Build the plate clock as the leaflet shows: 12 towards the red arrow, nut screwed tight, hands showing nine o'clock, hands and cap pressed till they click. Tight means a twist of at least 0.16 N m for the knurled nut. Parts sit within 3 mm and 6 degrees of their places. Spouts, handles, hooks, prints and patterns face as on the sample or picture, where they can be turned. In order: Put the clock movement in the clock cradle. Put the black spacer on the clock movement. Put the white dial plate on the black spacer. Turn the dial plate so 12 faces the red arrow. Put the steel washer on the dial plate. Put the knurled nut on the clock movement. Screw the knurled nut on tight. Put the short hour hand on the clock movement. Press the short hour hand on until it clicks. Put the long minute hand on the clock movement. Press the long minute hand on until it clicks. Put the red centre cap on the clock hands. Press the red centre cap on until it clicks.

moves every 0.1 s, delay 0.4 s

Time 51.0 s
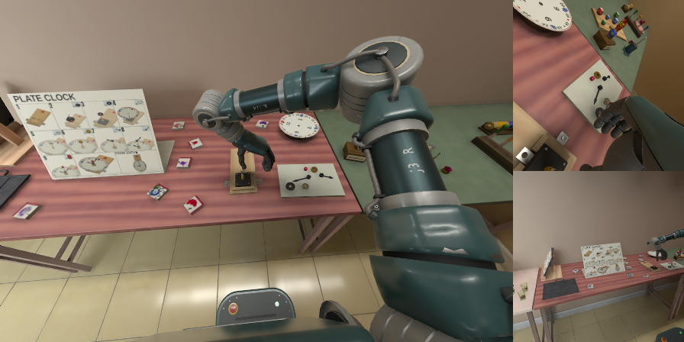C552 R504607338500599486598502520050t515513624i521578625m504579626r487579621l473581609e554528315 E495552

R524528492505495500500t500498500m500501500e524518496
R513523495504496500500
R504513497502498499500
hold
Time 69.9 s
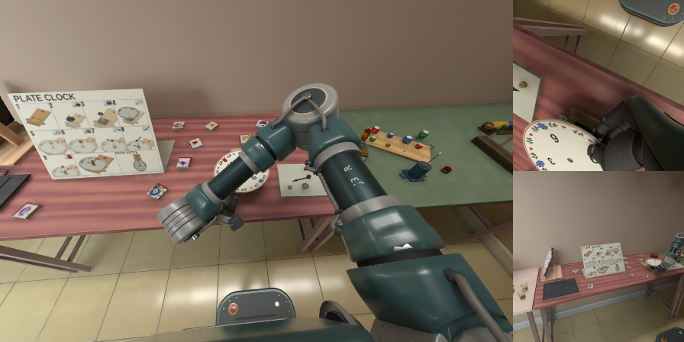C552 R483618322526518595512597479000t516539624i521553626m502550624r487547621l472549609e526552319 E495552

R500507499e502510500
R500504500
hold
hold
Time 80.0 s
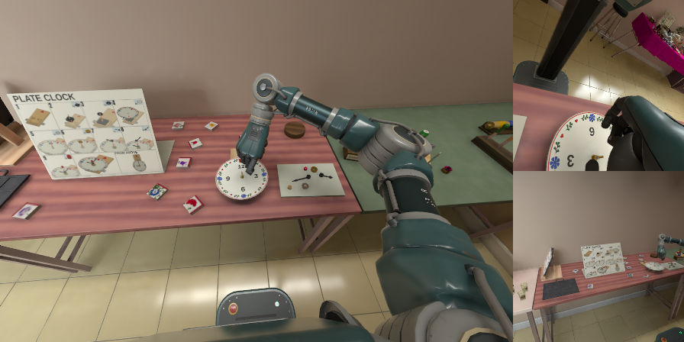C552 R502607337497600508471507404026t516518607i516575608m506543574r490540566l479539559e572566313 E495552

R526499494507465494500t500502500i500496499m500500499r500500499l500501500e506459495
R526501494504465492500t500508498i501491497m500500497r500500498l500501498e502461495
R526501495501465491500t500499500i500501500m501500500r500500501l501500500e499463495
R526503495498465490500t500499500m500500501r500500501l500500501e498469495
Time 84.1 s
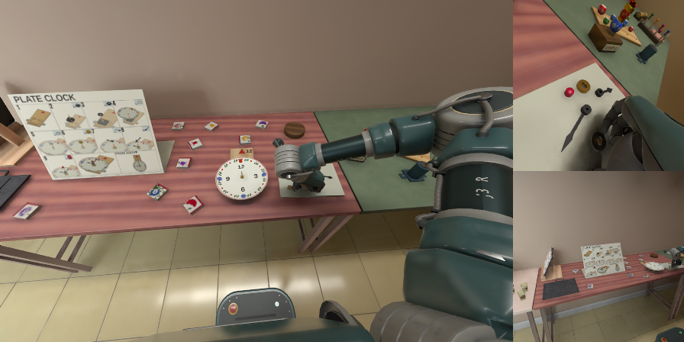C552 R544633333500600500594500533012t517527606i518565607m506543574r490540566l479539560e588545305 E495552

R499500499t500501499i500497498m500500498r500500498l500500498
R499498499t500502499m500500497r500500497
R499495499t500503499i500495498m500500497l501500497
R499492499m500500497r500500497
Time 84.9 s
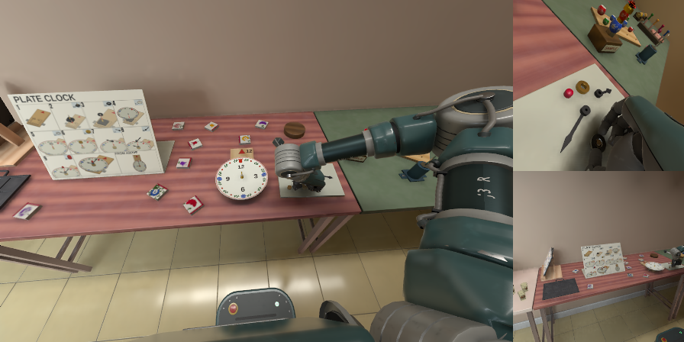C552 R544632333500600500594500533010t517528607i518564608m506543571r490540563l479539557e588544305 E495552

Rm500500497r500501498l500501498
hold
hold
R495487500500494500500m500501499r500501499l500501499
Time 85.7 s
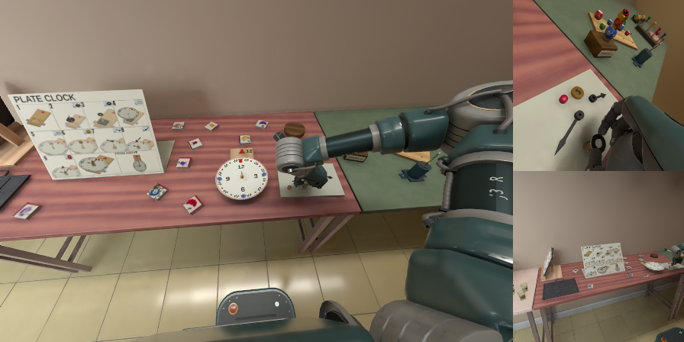C552 R543626333500600500594500535010t517529607i518564608m506543565r490541559l478541553e589541303 E495552

R449475504515475500500
R444487504512475501500
R442493506506475500500
R441499508497475497500
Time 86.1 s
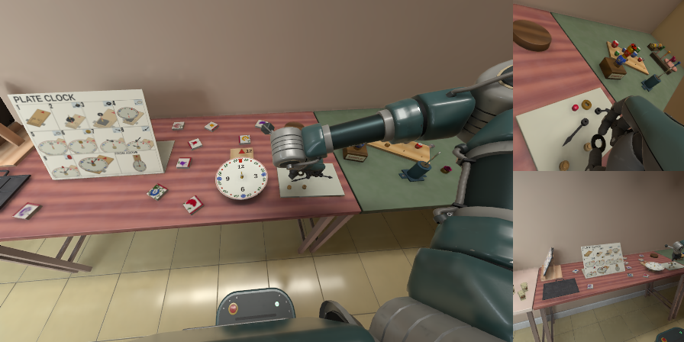C552 R532611335500600509579495561010t517529607i518564608m506544565r490542558l478542552e586531303 E495552

R441503509490475495500e463495514
R443510509487475494500e464499513
R449514508488477495500e467505512
R463519505493481497500
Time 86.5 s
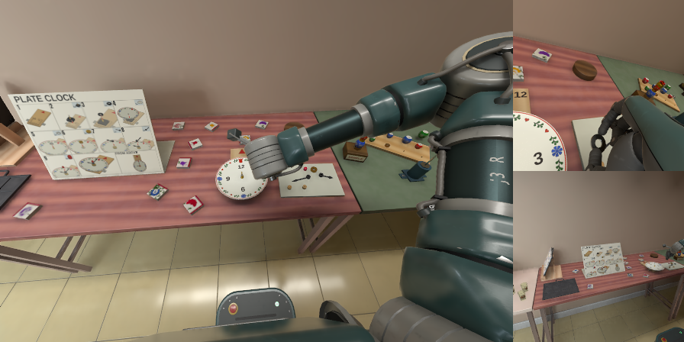C552 R509607338496598517554488583010t517529607i518564608m506544565r490542558l478542552e573529310 E495552

R478519502497487499500
R492514500499493501500
R498505499500497501500
hold
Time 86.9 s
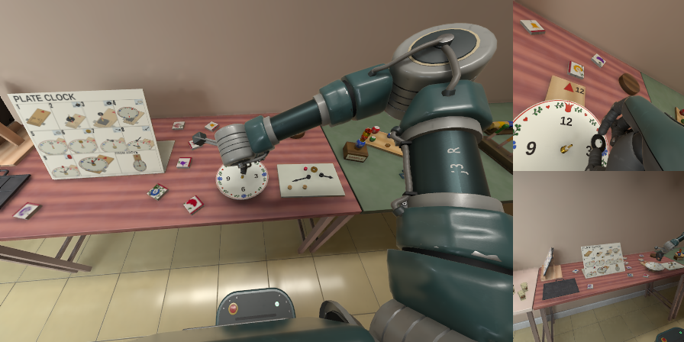C552 R490612341501600501525499597010t517529607i518564608m506544565r490542558l478542552e559530314 E495552

hold
hold
R499510499
R498520499
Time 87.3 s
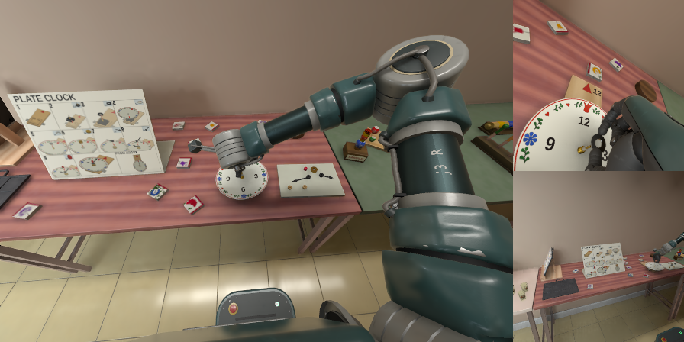C552 R488616341500600500518500598010t517529607i518564608m506544565r490542558l478542552e558532315 E495552

R498525498
R499522499
R500517499
R500512499
R499509499
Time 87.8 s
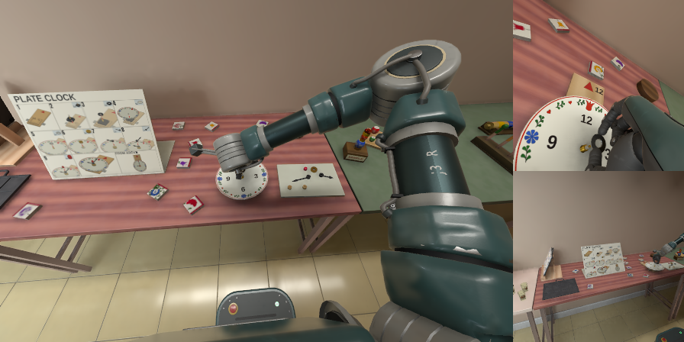C552 R487621341500600500518500598010t517529607i518564608m506544565r490542558l478542552e557536317 E495552

R499509499
R499506499
hold
hold
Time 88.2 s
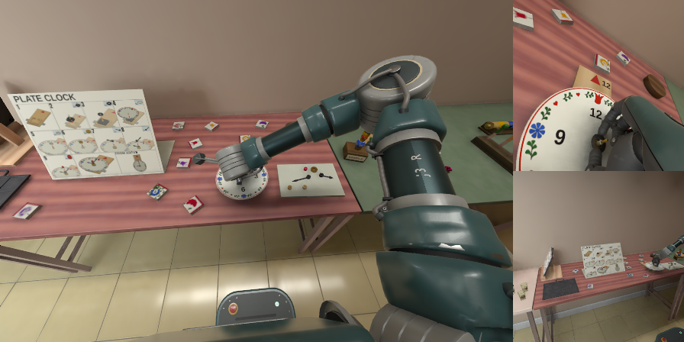C552 R488627341500600500518500598010t517529607i518564608m506544565r490542558l478542552e556540317 E495552

Rt500502499i500498500
R499500499t500500501i500499500
Rt500499500i500501500
Rt500498500i500502500
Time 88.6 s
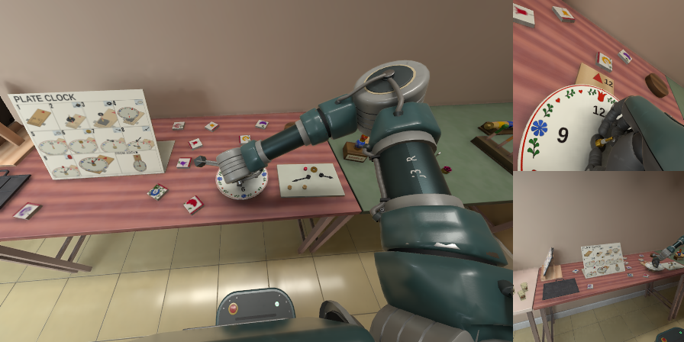C552 R487629342500600500518500598010t517529607i518564608m506544565r490542558l478542552e556541318 E495552

R500498498t500497500i500503500
R500495498t500496500i500504500
R499490499t499495500i499506500m500499504r500500502l500500502
R499485499t499498500i499503500m500500506r500498503l500500503
R500474499t499498500i499503500m500500506r500499506l501498505
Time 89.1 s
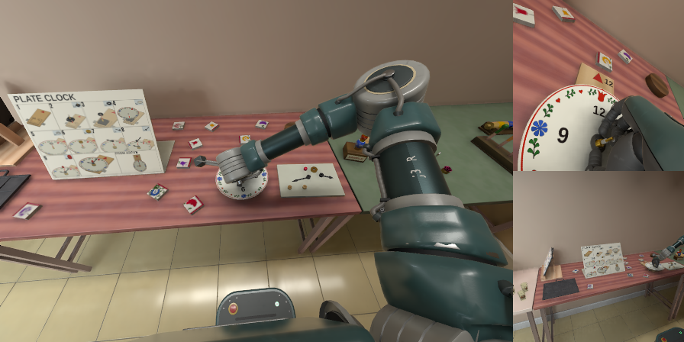C552 R487629341500600500518500598013t517527607i518565607m506544565r490542558l478542552e556541318 E495552

R504464500t500499500m500500505l500499503
R517459502502500500500m500500504r500500504
R533463504504500501500l500500502
R546474505508500502500r500500502e551484477
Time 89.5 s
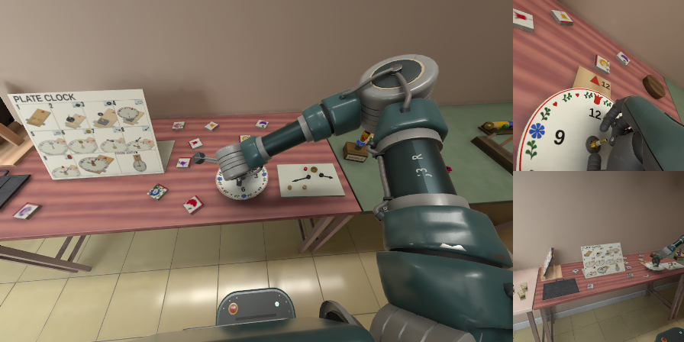C552 R488623341500600500518500598019t516523607i517570608m506544570r490540561l478541555e557537317 E495552

R553485506512501503500l501499502
R555493505515501503500
R555497505516500502500
R554499505512500499500e555518466
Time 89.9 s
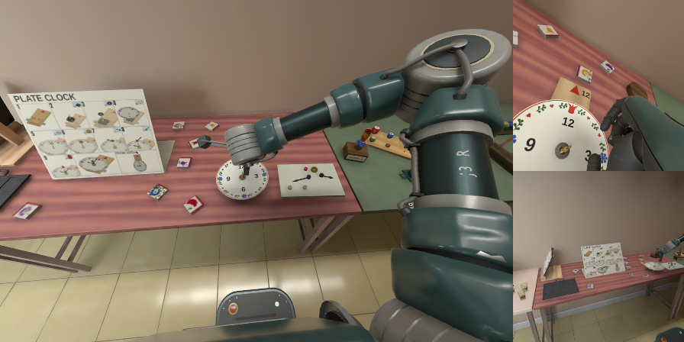C552 R499609343498600506518495598020t517522607i517571608m506544574r490540565l478540558e572529310 E495552

R553500506507500497500e551524463
R554502508499501496500e548525459
R554505510492501496500e541519459
R553510511486500497500e531516463
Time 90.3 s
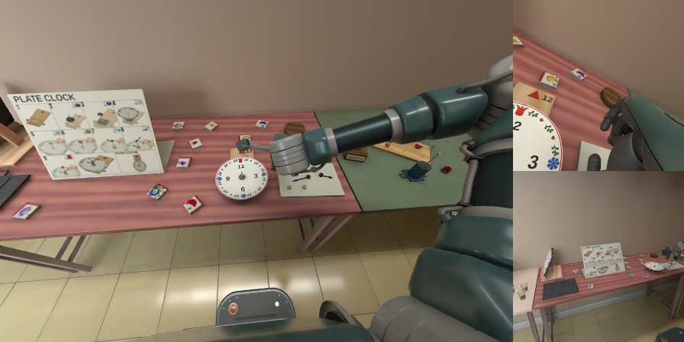C552 R521607346495597525519476595020t517522607i517571608m506544574r490540566l479539559e593532298 E495552

R549517511484500499500e524516470
R542527509486500500500
R533534506489500500500
R520533503494500500500
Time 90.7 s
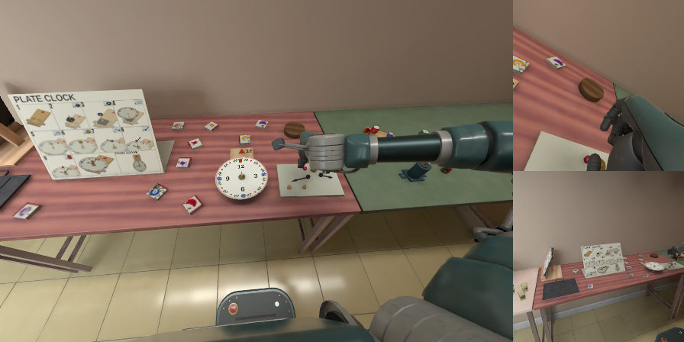C552 R543609350500599516518484597020t517522607i517571608m506544574r490540566l479539559e609540283 E495552

R510526501e503515498
R503514499e502512498
R501505499e502506498
Re501503499
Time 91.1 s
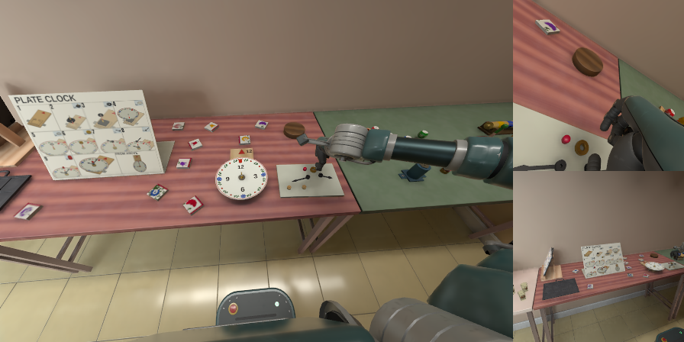C552 R557622352500600500518500598020t517522607i517571608m506544574r490540566l479539559e613546277 E495552

hold
hold
hold
R496508501
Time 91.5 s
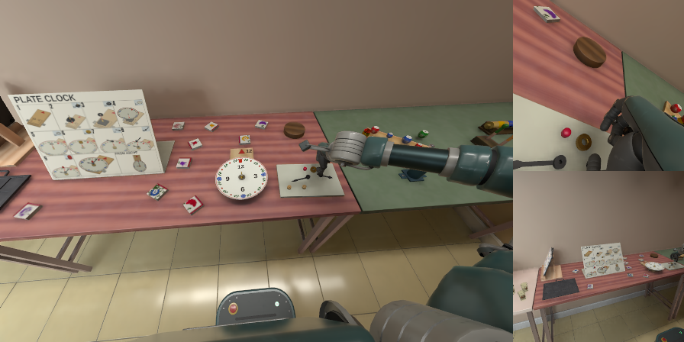C552 R558626353500600500518500598020t517522607i517571608m506544574r490540566l479539559e614550277 E495552

R494517502
R494522502
R497518502
R498514500
R499510499500500500500
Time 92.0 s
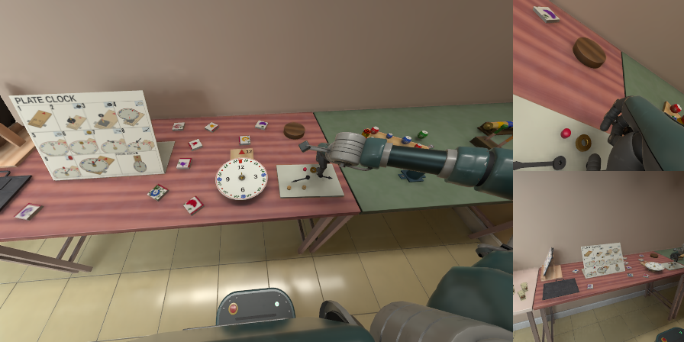C552 R557628353500600500518500598020t517522607i517571608m506544574r490540566l479539559e613551279 E495552

hold
R499501499
hold
hold
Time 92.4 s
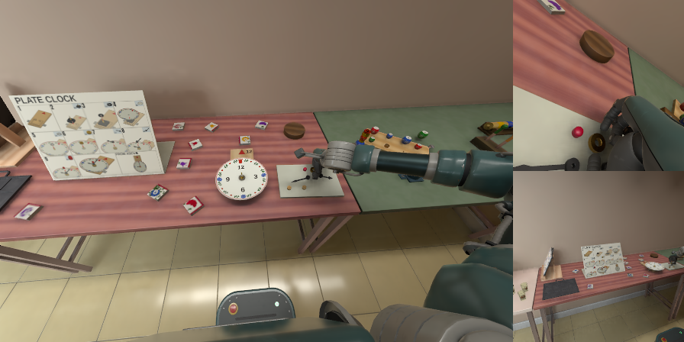C552 R556636354500600500518500598020t517522607i517571608m506544574r490540566l479539559e611553281 E495552

R499501499
R499502499
Ri500501501
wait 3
Rt500503500i500498501
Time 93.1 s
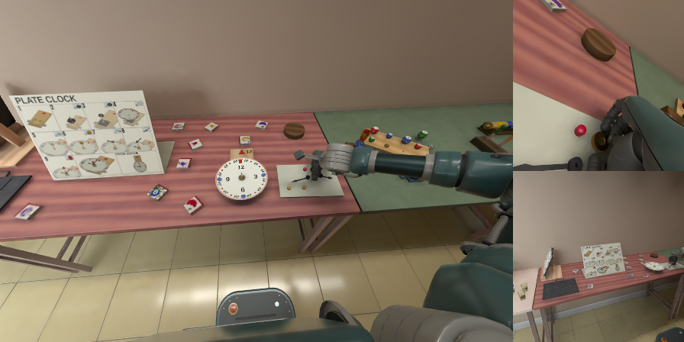C552 R556636354500600500518500598020t517522606i517571607m506544574r490540566l479539559e611554282 E495552

R499501499t501505500i501496501
hold
R499501498i501495500
Rt500502500i500495500
Ri500495500
Rt500502500i500495500
Rt500503500
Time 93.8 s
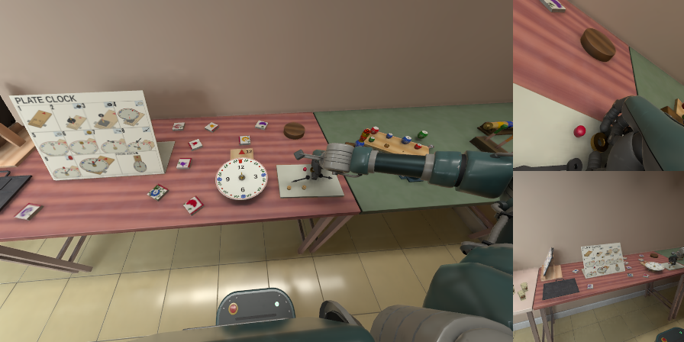C552 R556636354500600501518499598015t517526606i517569608m506544574r490540566l479539559e611553282 E495552

Rt500499500i500499500
Rt500502499i500497499m500500499r500500499l500500499
Rt501505497i501494497m500500497r500500497l500500497
Rt501507497i501493497
Rm500500497r500500497
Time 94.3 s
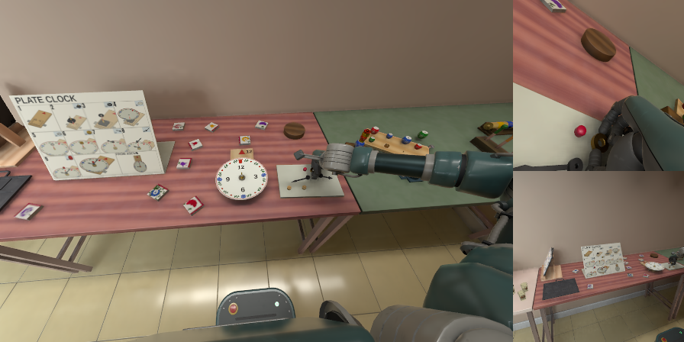C552 R556636354500600500518500598011t517528607i518565608m506544574r490540566l479539559e611553282 E495552

R499497498t500507497i501492497m500500497r500500497l501501498
R499494498m500500497l501501498
R499491499m500500497r500500497l501501498
R500490500m500500497r500500497l500500498
R500489500
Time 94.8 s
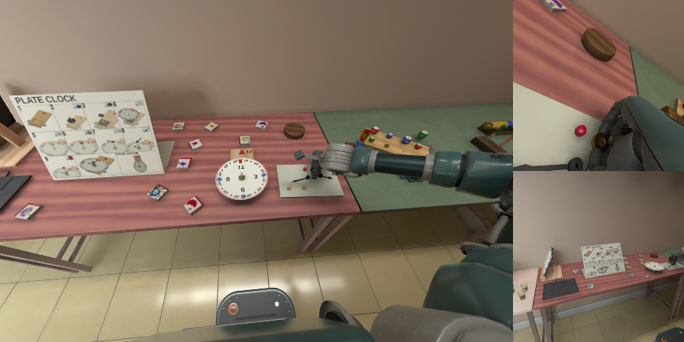C552 R556636354500600500518500598010t518529606i518564607m506544570r491540563l479539556e611553282 E495552

R499488499t501507497m500500497r499501497l500500498
R499491499
hold
Rm500501498r500501499l500501499
